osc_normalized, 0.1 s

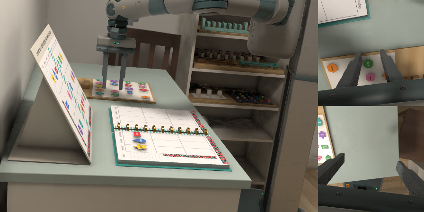R 625 -17 231, 0 0 -100, 0 -100 0, 128. L 601 440 57, 0 0 -100, 97 24 0, 45. Base. Camera 300 2033 478, 8 -96 -28, -99 -12 11

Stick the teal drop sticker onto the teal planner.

[0.000, 0.000, 0.000, 0.000, 0.000, 0.000, -1.00, 0.059, -0.136, -0.004, 0.000, 0.000, 0.000, 0.30, 0.000, 0.000, 0.000]
